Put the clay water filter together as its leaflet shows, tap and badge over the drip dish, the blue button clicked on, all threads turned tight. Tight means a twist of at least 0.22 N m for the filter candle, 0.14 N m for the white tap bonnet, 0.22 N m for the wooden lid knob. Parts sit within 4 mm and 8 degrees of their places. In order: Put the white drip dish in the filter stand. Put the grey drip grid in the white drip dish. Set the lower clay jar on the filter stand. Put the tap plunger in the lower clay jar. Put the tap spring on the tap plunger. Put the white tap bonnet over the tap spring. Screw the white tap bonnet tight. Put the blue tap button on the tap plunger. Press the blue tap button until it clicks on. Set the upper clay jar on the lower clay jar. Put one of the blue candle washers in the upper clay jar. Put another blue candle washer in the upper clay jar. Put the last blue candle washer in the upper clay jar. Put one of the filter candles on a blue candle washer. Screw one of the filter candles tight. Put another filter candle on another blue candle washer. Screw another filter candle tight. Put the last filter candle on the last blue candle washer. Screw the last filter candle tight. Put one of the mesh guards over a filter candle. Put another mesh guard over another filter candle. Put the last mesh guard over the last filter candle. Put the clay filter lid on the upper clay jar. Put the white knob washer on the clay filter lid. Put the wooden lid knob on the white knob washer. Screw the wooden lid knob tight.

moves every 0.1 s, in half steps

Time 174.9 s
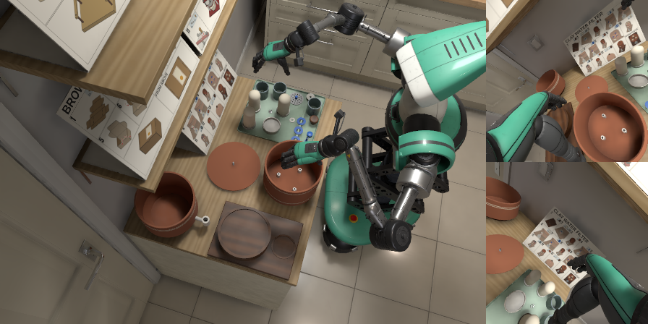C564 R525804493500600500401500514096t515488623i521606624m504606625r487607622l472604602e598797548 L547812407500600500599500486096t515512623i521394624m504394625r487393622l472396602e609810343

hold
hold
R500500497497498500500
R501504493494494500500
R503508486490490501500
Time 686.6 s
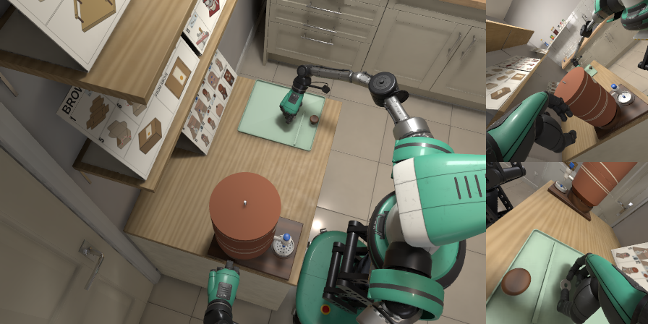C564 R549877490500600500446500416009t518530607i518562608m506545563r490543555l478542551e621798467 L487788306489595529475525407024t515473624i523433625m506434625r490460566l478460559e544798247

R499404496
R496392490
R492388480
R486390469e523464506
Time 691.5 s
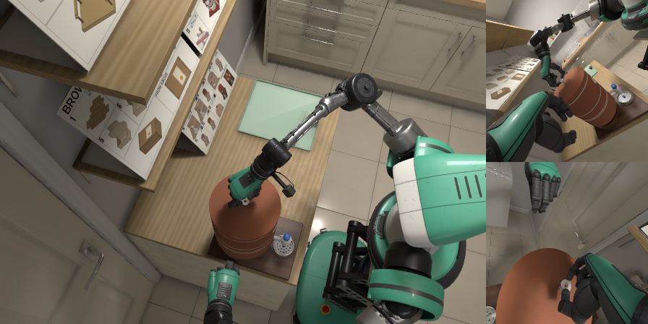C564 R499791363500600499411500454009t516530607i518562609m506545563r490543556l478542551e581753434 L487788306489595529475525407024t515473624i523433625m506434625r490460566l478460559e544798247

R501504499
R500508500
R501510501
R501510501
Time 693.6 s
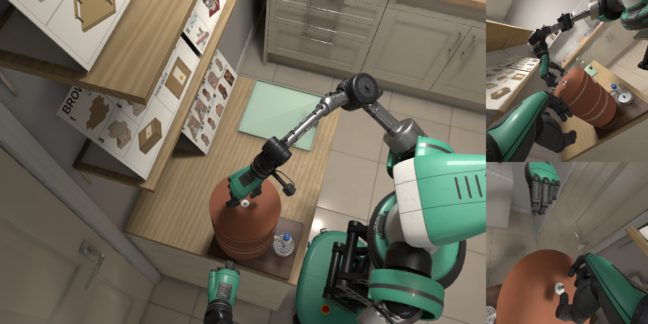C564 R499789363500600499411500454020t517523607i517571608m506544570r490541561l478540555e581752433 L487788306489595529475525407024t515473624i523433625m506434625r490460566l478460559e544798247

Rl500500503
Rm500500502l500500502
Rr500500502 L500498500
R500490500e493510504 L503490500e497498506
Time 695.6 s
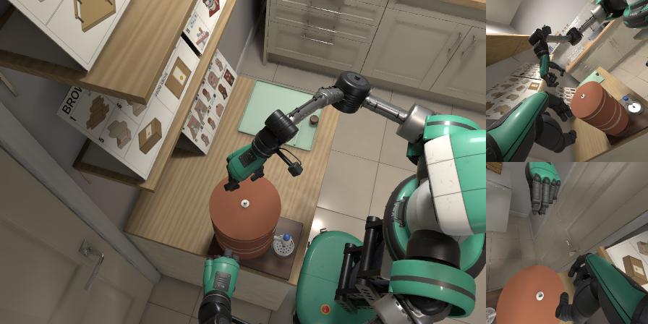C564 R499756363500600500411500454020t517523606i517571608m506544574r490540566l479539560e574746429 L487755306489595529475525407024t515473624i523433625m506434625r490460566l478460559e542771257

Le500496506
hold
hold
hold
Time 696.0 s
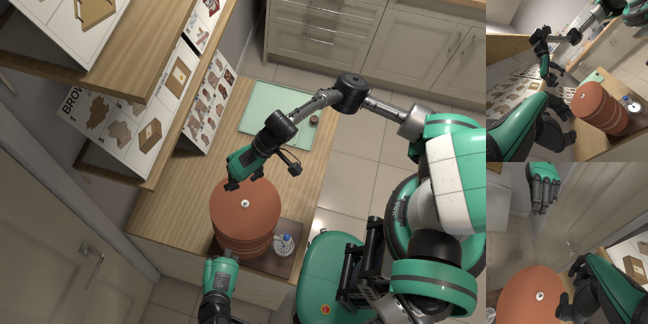C564 R499756363500600500411500454020t517523606i517571608m506544574r490540566l479539560e574747428 L487755305489595529475525407024t515473624i523433625m506434625r490460566l478460559e542771258

hold
Rt500499503i499502504
Rt501492512i498511513
Rt501479517i498524516
Rt501470513i500526511
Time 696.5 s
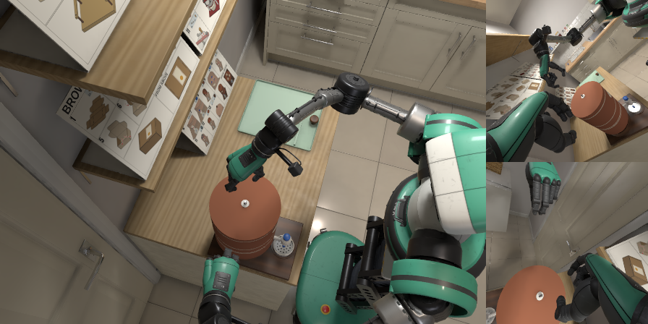C564 R499756363500600500411500454035t518514618i514584621m506544574r490540566l479539560e574747428 L487755306489595529475525407024t515473624i523433625m506434625r490460566l478460559e542770258

Rt501474505i501521503
Rt498486500i501511499
Rt497494499
hold
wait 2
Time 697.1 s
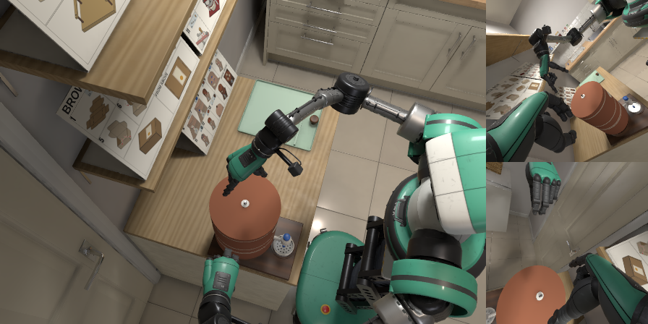C564 R499756363500600500411500454072t515487623i515606624m506544574r490540566l479539560e574747428 L487755306489595529475525407024t515473624i523433625m506434625r490460566l478460559e542770258

hold
hold
R516520524500498500500t500503501i500491502
R531542551499496499500t500508502i500486502
R544560572499494499500t500511501i500484501
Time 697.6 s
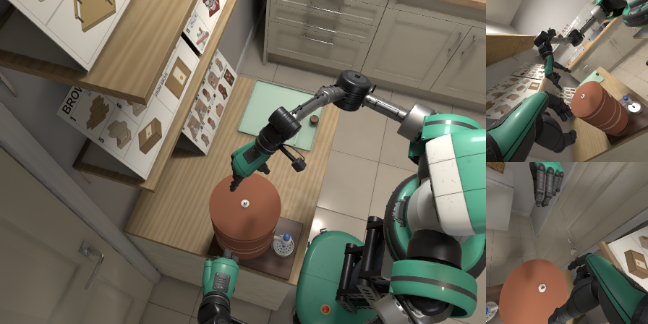C564 R503762369500600499412500452061t516493624i515595626m506544574r490540566l479539560e576750434 L487755305489595529475525407024t515473624i523433625m506434625r490460566l478460559e542770258

R548566579500492500500t500512501i500488500
R550570581501492499500t499511500i499488500
R550570581500492497500t499511500i499490500
R550568578500492497500t500510500i500495500
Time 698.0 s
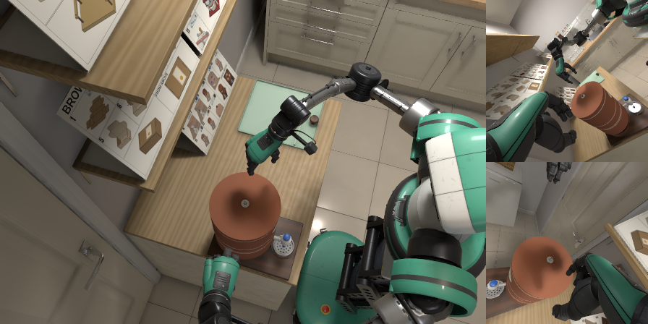C564 R512774384500600500415500448042t515505625i515581625m506544574r490540566l479539560e589761448 L487755306489595529475525407024t515473624i523433625m506434625r490460566l478460559e542770258

R548568579500492500500t500510500i500497500
R548568579500492500500t501500500i500496500l500500499
R550570581499492499500t500503499i501491499m500500498r500500498l500500498
R550570581500492497500i500499500m499500500r499500500l500501500
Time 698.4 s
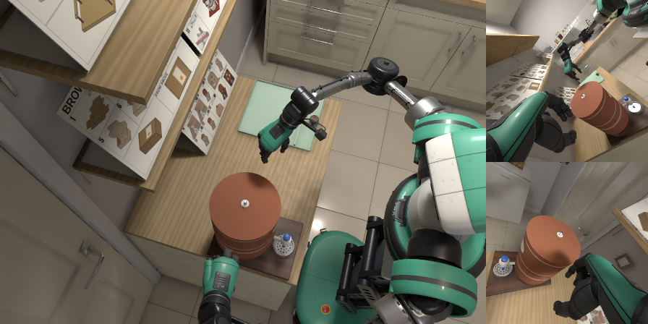C564 R523790402500600499418499443031t515512624i515574625m506544573r490540565l478539559e607768459 L487755306489595529475525407024t515473624i523433625m506434625r490460566l478460559e542770258

R550570581501492499500t500504500m500500501r500500501
R548568579500494500500i500504500r500500501l500500501
R550568578500494500500i500502500
R548568579499492499500
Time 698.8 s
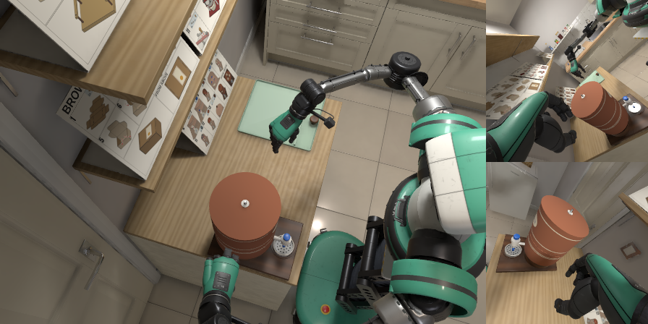C564 R532805418500600500421500439030t515515625i515577625m506544575r490540566l478539560e625769465 L487755306489595529475525407024t515473624i523433625m506434625r490460566l478460559e542770258

R548568579499492499500
R550570581500492500500
R550570581501492499500
R550570581501492499500
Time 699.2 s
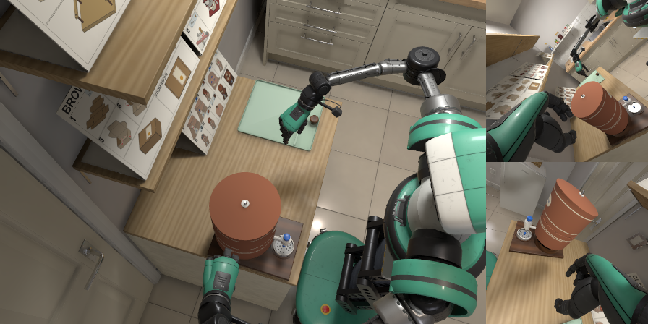C564 R542819435500600500425500434030t515515625i515578625m506544575r490540566l478539560e640766467 L487755306489595529475525407024t515473624i523433625m506434625r490460566l478460559e542770258

R548570579500494500500
R548570579500494500500
R548568579500492500500
R550568581501492499500
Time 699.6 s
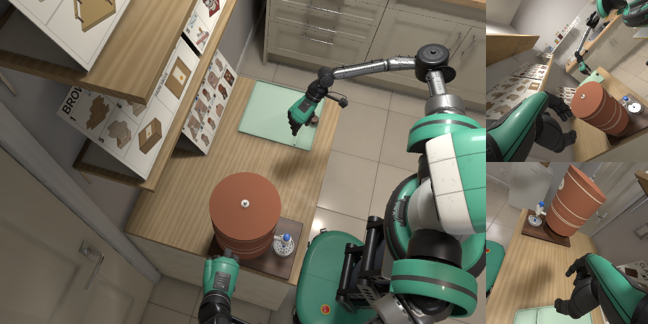C564 R552833451500600499428500431030t515515625i515578625m506544575r490540566l478539560e647763467 L487755306489595529475525407024t515473624i523433625m506434625r490460566l478460559e542770258

R550568581501492499500
R548568579500492500500
R548570579500492500500
R548570579500492500500
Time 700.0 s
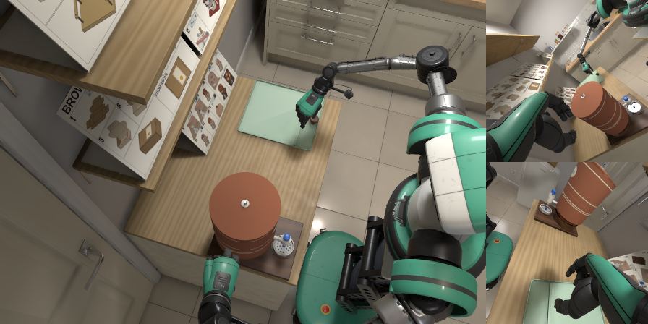C564 R561846466500600499431500428030t515515625i515578625m506544575r490540566l478539560e649764467 L487755306489595529475525407024t515473624i523433625m506434625r490460566l478460559e542770258

R550568578501492499500e484520499
R545562574501492499500e480526497
R538554566503494500500
R533546549500496500500
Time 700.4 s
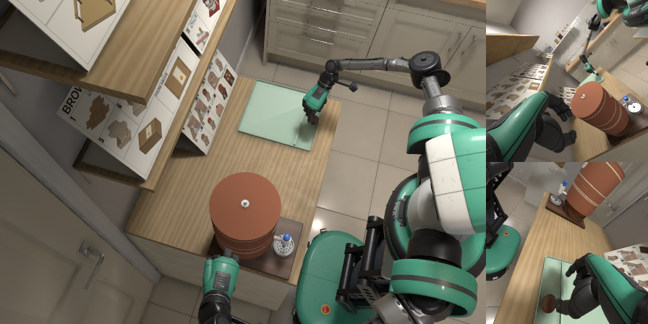C564 R571860482500600500435500424030t515515625i515578625m506544575r490540566l478539560e645770466 L487755306489595529475525407024t515473624i523433625m506434625r490460566l478460559e542770258

R524534538500496500500
R513518521
R504506507
hold
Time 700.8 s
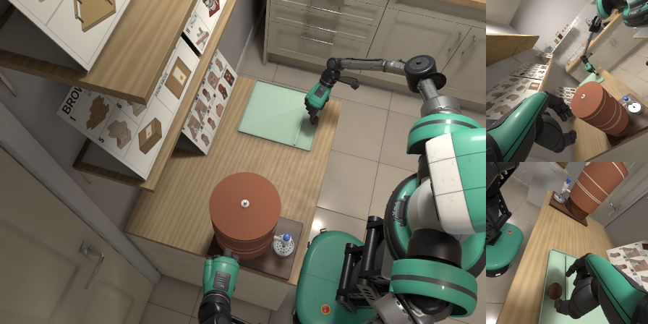C564 R573864486500600499436500423030t515515625i515578625m506544575r490540566l478539560e643774465 L487755306489595529475525407024t515473624i523433625m506434625r490460566l478460559e542770258

hold
hold
R500518503
R499536504
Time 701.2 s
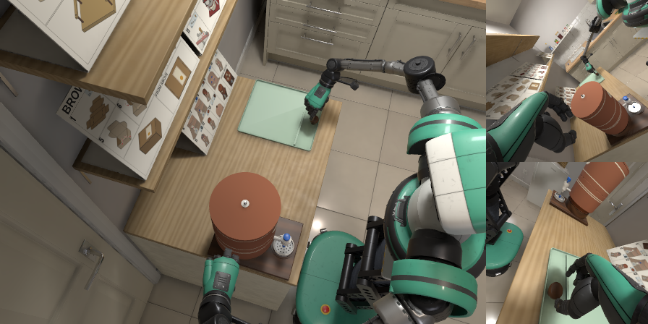C564 R573866486501600499436500423030t515515625i515578625m506544575r490540566l478539560e642775465 L487755305489595529475525407024t515473624i523433625m506434625r490460566l478460559e542770258

R500546503
R499542501
R500534500
R500522500t500503500i500497500
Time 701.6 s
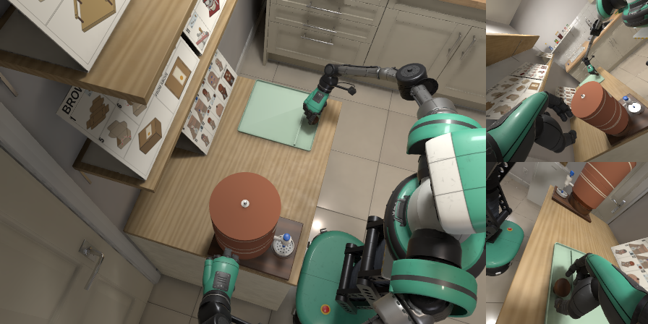C564 R573874487501600499436500423030t515515625i515578625m506544575r490540566l478539560e638781463 L487755306489595529475525407024t515473624i523433625m506434625r490460566l478460559e542770258

R501512501t500505500i500495500
R500506500t500505500i500495500
Rt500505500i500495500
Rt500505500i500495500
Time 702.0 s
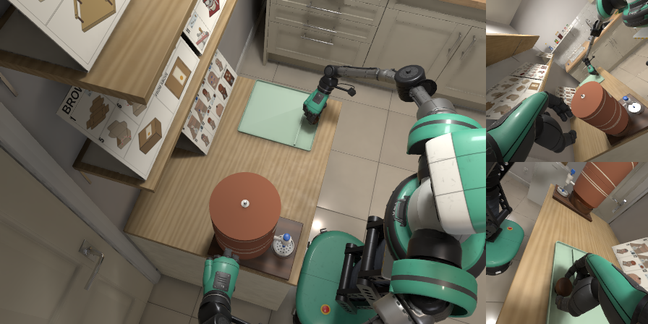C564 R573875487501600499436500423021t516521625i515572625m507544575r490540566l478539560e637782462 L487755306489595529475525407024t515473624i523433625m506434625r490460566l478460559e542770258

Rt500505500i500495500
Rt500501500i500499500
Rt500508498i501492498m500500498r500500499l501500499
R500496500t501515496i502485496m500500497r500500497l501500497
R497488497t501520494i502480494m500500497
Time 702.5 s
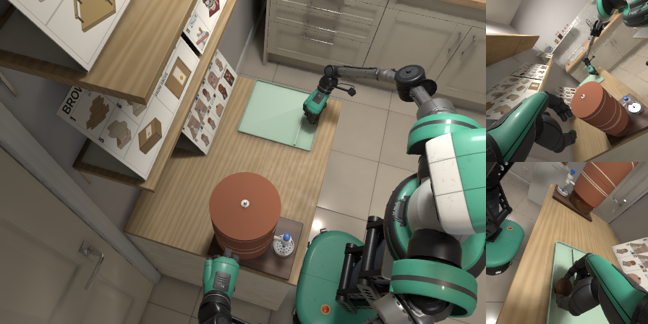C564 R573875487501600499436500423018t515523624i515570625m507544573r490540565l479539559e637782462 L487755306489595529475525407024t515473624i523433625m506434625r490460566l478460559e542770258

R486472477500494500500m500500497r500500497l501500497
R472454452500488500500t501520495i503480495m500500497r500500497l501501497
R460438432500484500500m500500497r500500497
R456430422500482500500m500500497r500500497l500500498
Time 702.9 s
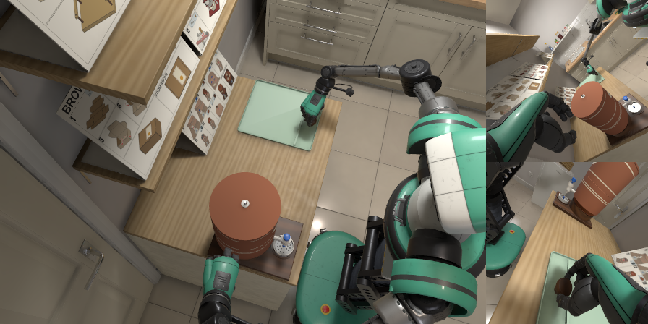C564 R568867479501600500441500419017t515524624i515569625m507544569r490540561l479540555e640777464 L487755306489595529475525407024t515473624i523433625m506434625r490460566l478460559e542770258

R453428419500482500500m500500497r500500497l500500498
R452428421499482501500
R453430422497482500500i502480494m500500497r500501498l500501498e486482506
R452430421499482499500
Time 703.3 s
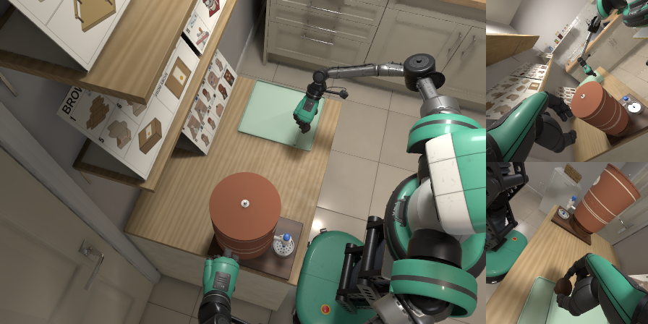C564 R558852462500600500452500412017t515524624i515569625m507544566r490540558l479540553e641772466 L487755306489595529475525407024t515473624i523433625m506434625r490460566l478460559e542770258

R452428421500482500500
R453428419499482501500m500501498r499501499l500501499
R455428421499482501500
R453428419499482499500
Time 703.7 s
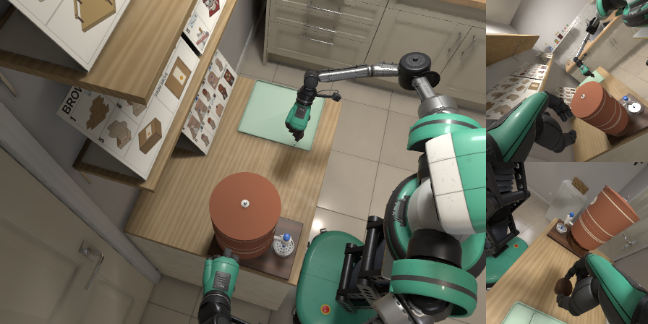C564 R550839448500600500462500407018t515524624i514569625m507545563r490541557l478541552e635771466 L487755306489595529475525407024t515473624i523433625m506434625r490460566l478460559e542770258

R452428421499482499500r500502499
R452428421499480499500
R452430421500482500500
R452430421499482501500e431498484
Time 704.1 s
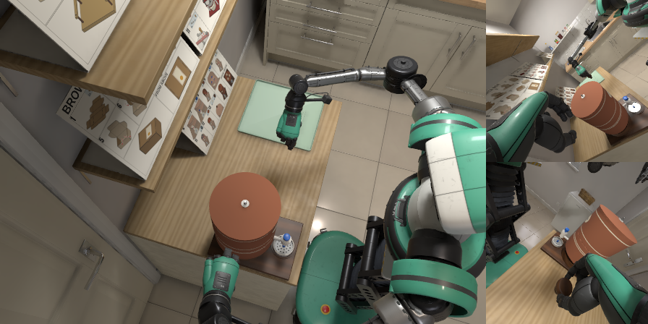C564 R539823430501600500477500403018t515524624i514569625m507545563r490543556l478542551e624773464 L487755306489595529475525407024t515473624i523433625m506434625r490460566l478460559e542770258

R453428419499482501500
R453426422500482500500
R453428419500482500500
R452430421500482500500
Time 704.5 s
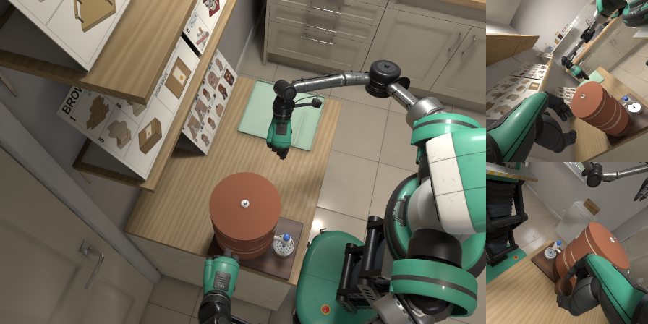C564 R530808413500600500489500401018t515524624i514569625m507545563r490543556l478542551e608772459 L487755306489595529475525407024t515473624i523433625m506434625r490460566l478460559e542770258

R452430421500482500500
R453428422500482500500
R455428421499482501500e419464448
R455428421499482501500
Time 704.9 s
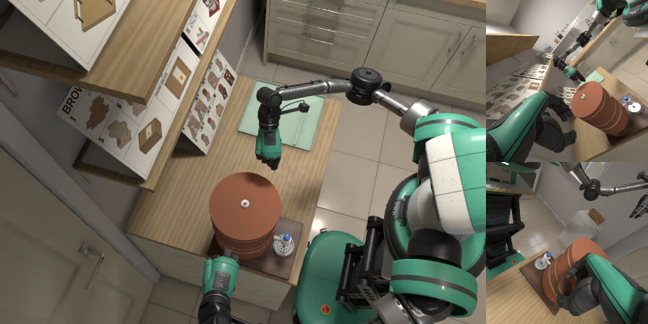C564 R520794397501600500503500400018t515524624i514569625m507545563r490543556l478542551e591767449 L487755306489595529475525407024t515473624i523433625m506434625r490460566l478460559e542770258

R453428422500482500500
R453428419500482500500
R452428418500482500500
R452432418500482503500
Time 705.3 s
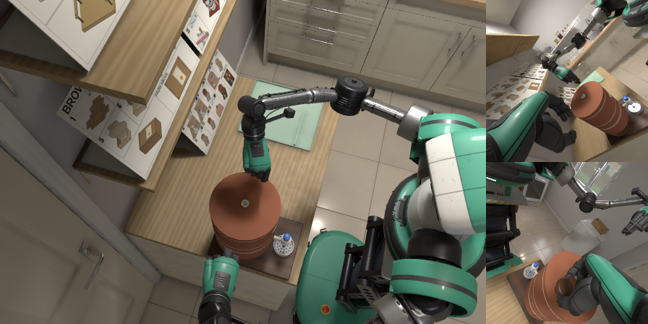C564 R511779381501600500516500401018t515524624i514569625m507545563r490543556l478542551e576758432 L487755306489595529475525407024t515473624i523433625m506434625r490460566l478460559e542770258

R452444421500482503500
R453456422499480501500
R463492435500484500500e473452391
R475534455501490501500e489476435
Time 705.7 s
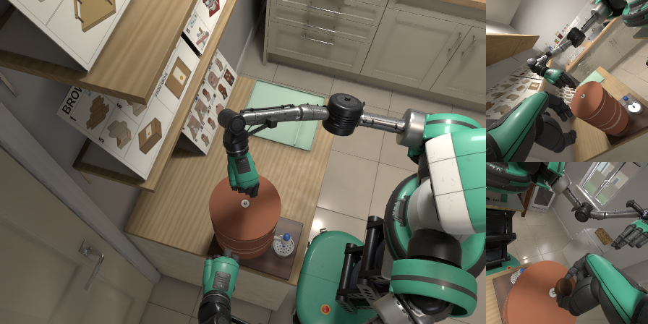C564 R502771365501600499529499404018t515524624i514569625m507545563r490543556l478542551e567746409 L487755305489595529475525407024t515473624i523433625m506434625r490460566l478460559e542770258

R486554480e497502483
R494546497e499508507
R500532503e499508513
R500516503
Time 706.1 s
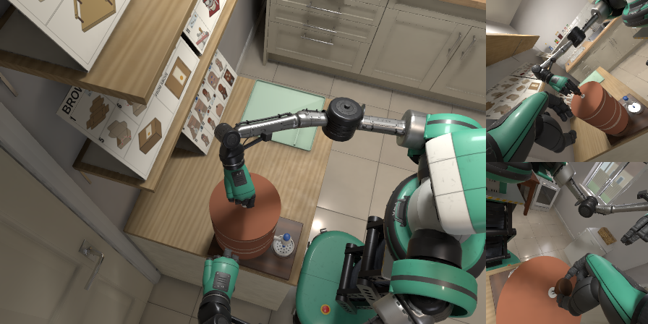C564 R500780362501600500530500405018t515524624i514569625m507545563r490543556l478542551e566747407 L487755306489595529475525407024t515473624i523433625m506434625r490460566l478460559e542770258

hold
hold
hold
hold
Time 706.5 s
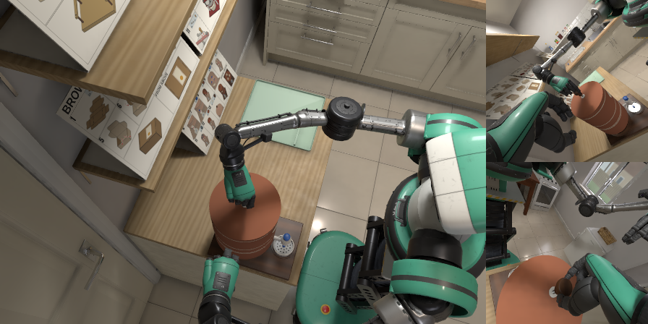C564 R500781362500600500530500405018t515524624i514569625m507545563r490543556l478542551e566747407 L487755305489595529475525407024t515473624i523433625m506434625r490460566l478460559e542770258

hold
hold
hold
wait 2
R501502501
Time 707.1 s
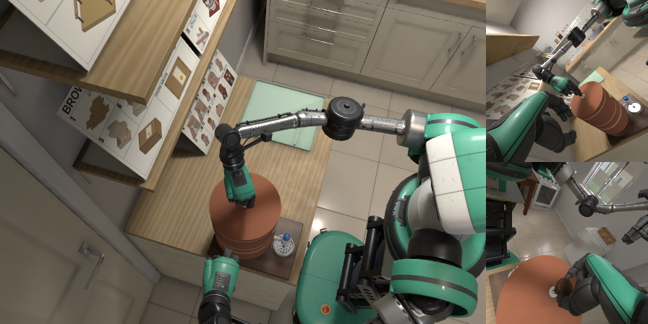C564 R500781362500600500530500405018t515524624i514569625m507545563r490543556l478542551e566747407 L487755305489595529475525407024t515473624i523433625m506434625r490460566l478460559e542770258

R501504501
R500506503
R500504503
R500504503
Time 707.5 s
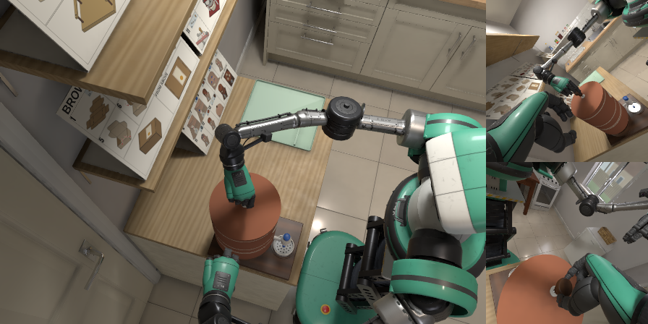C564 R500782363500600500530500405018t515524624i514569625m507545563r490543556l478542551e567747408 L487755306489595529475525407024t515473624i523433625m506434625r490460566l478460559e542770258

R501504501
hold
R500502500
R500502500
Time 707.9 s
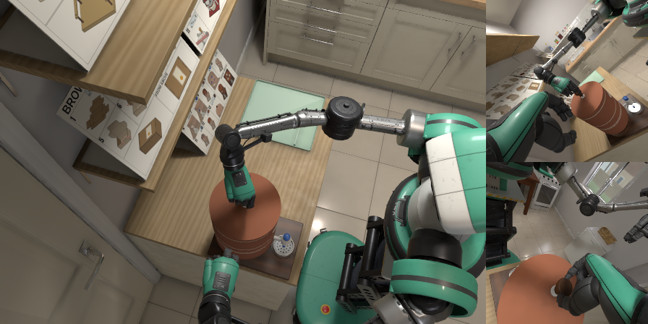C564 R500783363500600500530500405018t515524624i514569625m507545563r490543556l478542551e567748408 L487755306489595529475525407024t515473624i523433625m506434625r490460566l478460559e542770258

R500504500
hold
R501504501
R503504500
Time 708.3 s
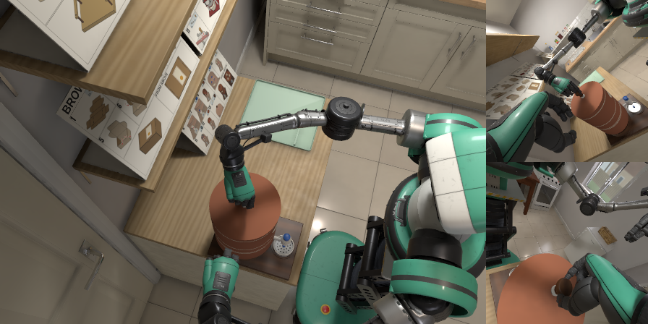C564 R500783363500600500530500405018t515524624i514569625m507545563r490543556l478542551e567748408 L487755306489595529475525407024t515473624i523433625m506434625r490460566l478460559e542770258

R501506501
R500508500
R500508500
R500508500
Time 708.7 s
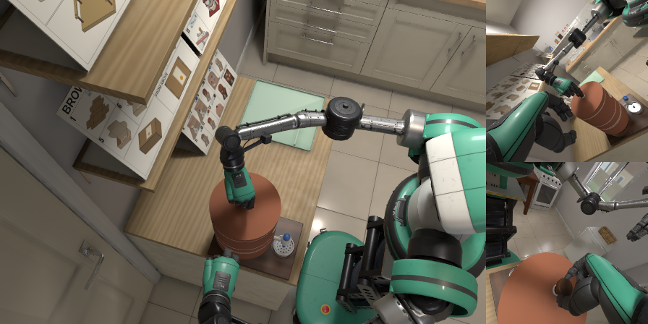C564 R500785363500600500530500405018t515524624i514569625m507545563r490543556l478542551e567749409 L487755306489595529475525407024t515473624i523433625m506434625r490460566l478460559e542770258

R500510500
R500498500
R500498500
hold
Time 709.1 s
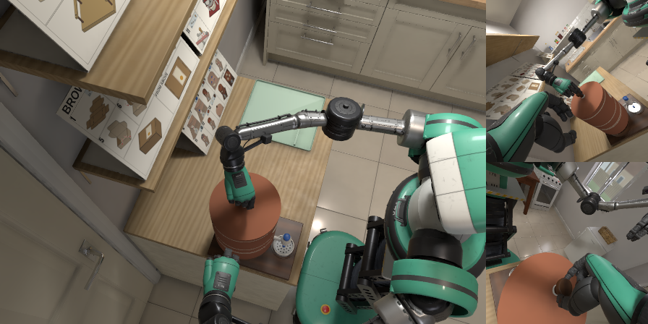C564 R500785363500600500530500405018t515524624i514569625m507545563r490543556l478542551e567749409 L487755306489595529475525407024t515473624i523433625m506434625r490460566l478460559e542770258

hold
hold
hold
R500500500500532500500
R500502500501568501500t501518495i503482495
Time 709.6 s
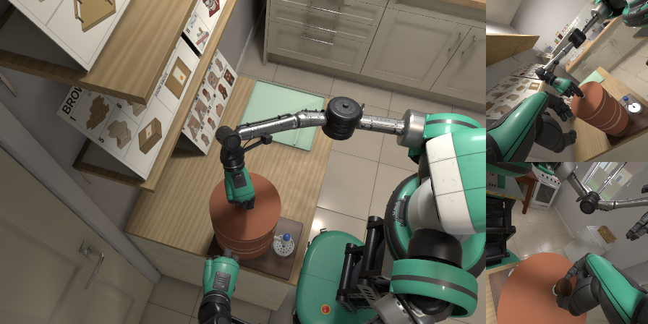C564 R499785363500600500523500403018t515524624i515569625m507545563r490543556l478542551e567750412 L487755305489595529475525407024t515473624i523433625m506434625r490460566l478460559e542770258

R501502501501596501500i503483495e541514617
R500502503499608501500t502517496
R499502501499610501500i502484495e542480582
R499502501499608501500t503516496
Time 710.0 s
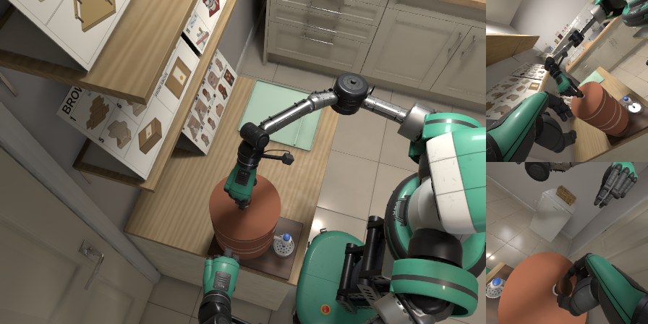C564 R499785363500600500454500411018t514524624i515569625m507545563r490543556l478542551e576750432 L487755306489595529475525407024t515473624i523433625m506434625r490460566l478460559e542770258

R499502501500606500500i502484496
R500502503500606500500e514448511
R500500503501608501500
R500500503501612501500
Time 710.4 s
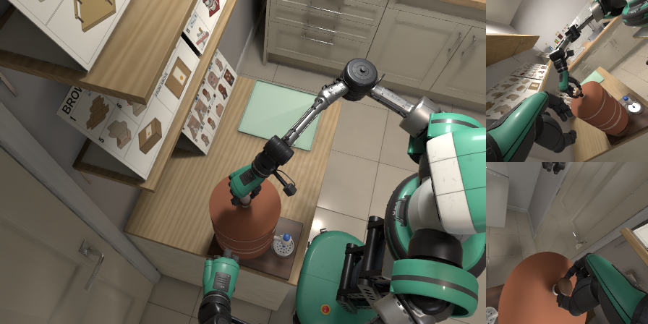C564 R499785363501600500406500465018t515524624i515570625m507545563r490543556l478542551e579741436 L487755305489595529475525407024t515473624i523433625m506434625r490460566l478460559e542770258

R500500503501614501500t502515497e476460445
R499500501501616501500
R499500501500616500500e465476411
R500500503500616500500
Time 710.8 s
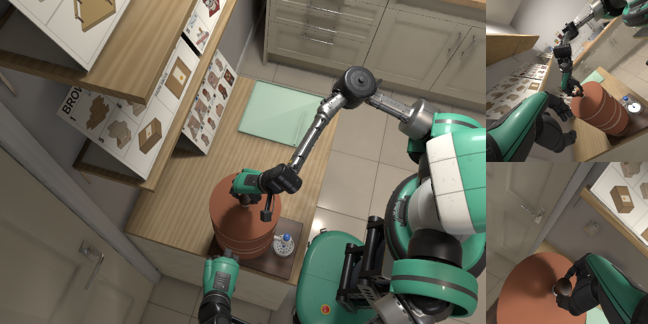C564 R499785363500600499410500544018t515523625i515569625m507545563r490543556l478542551e573734422 L487755305489595529475525407024t515473624i523433625m506434625r490460566l478460559e542770258

R501498501501610501500
R501498501503602500500e476510402
R501498501501576501500t501508498i501492498
R504498501500542500500t501500500i500501500
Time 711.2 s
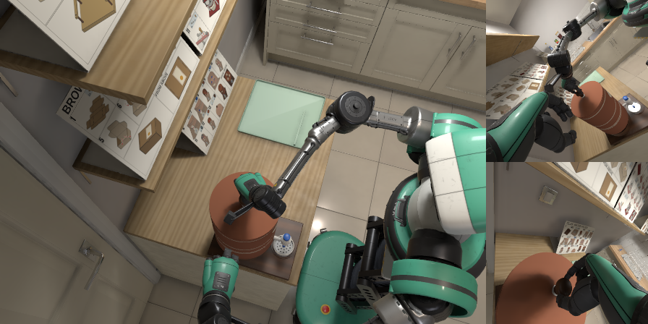C564 R499785363500600500454500589018t515523625i515569625m507545563r490543556l478542551e568735404 L487755305489595529475525407024t515473624i523433625m506434625r490460566l478460559e542770258

R504498501500494500500t500499500
R503500500500448500500t500498500i500501500e511484548
R501500501500414500500t500498500i500501500
R501500501499396499500t500497500i500502500
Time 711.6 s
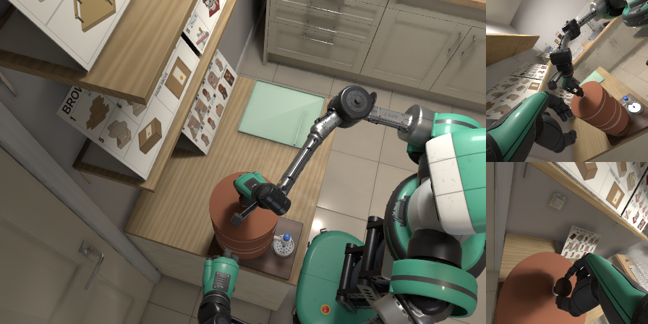C564 R499785363500600500436500577022t515521625i515571625m507545563r490543556l478542551e570734411 L487755305489595529475525407024t515473624i523433625m506434625r490460566l478460559e542770258

R500500500499388499500t500496500i500505500m500499504r500499502l500499501
R500500500499384499500t500497500i500504500m500499506r500498506l501498505e537512596
R501500499500384500500i500502500m500500506r500499505l500499504
R501500499497384500500m500500506r500499503l500499503
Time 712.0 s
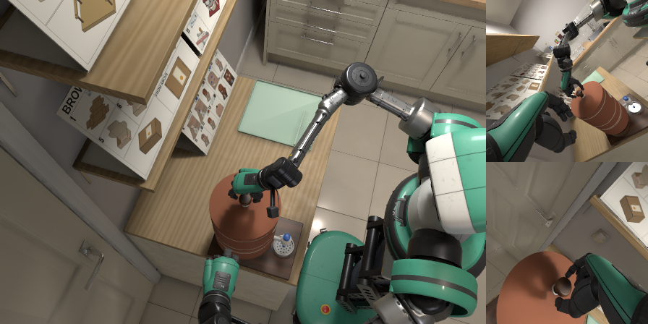C564 R500785363501600501400501508027t515518625i515576625m507544568r490541561l479540555e576736430 L487755306489595529475525407024t515473624i523433625m506434625r490460566l478460559e542770258

R501502499497386500500m500500505r500500502l500500502e523538551
R499500501497390500500m499499504r500500502
R499498499497394500500r500500502l501500502
R497498500497394500500m500500501r500500502
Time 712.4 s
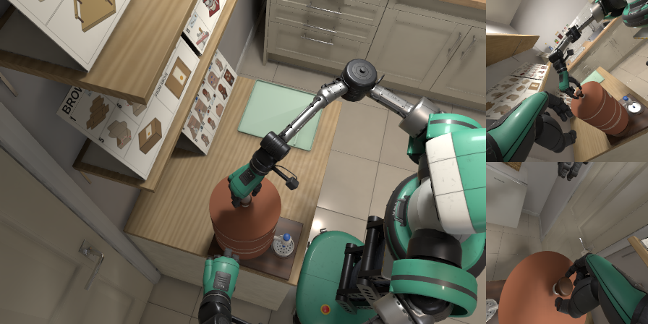C564 R500785363500600501423501436027t515517625i515576625m506543574r490541563l478540557e579744437 L487755306489595529475525407024t515473624i523433625m506434625r490460566l478460559e542770258

R499500499499394499500r500500502l500500502
R500500500499390499500r500500502
R501500499499388499500t500504500i500497500r500499502
R500500497497394500500t500506500i500495500e455494393
